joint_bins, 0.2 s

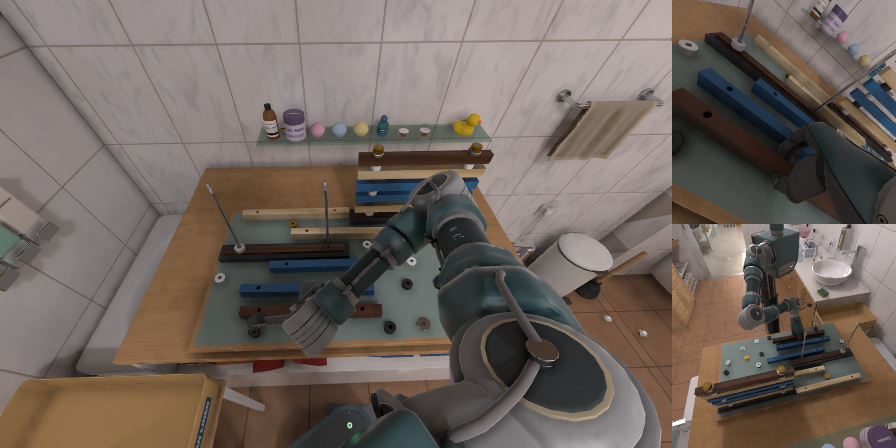R joints 65 43 -114 131 19 -98 131, 363 -124 889, 0 1 -100, 86 -50 0, 18, tips 15 30 124, 24 64 125, 6 64 125, -10 43 56, -22 42 51. Torso joints 802. Base. Head -32 50. Camera 119 -45 1520, 55 -34 -76, -53 -85 0

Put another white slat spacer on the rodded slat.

128 128 128 127 128 129 128 9 128 128 128 128 129 127 128 128 128 128 128 128 128 128 128 128 128 128 128 128 128
